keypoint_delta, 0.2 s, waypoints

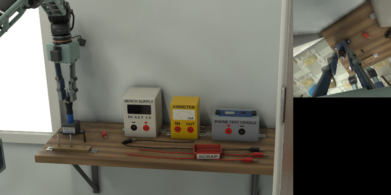R -289 521 1576, 1 100 1, 89 0 -45, 30. Base. Camera 664, -1 33 95, 100 4 0

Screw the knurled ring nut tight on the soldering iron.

R500500500516500492484500508 B500500500
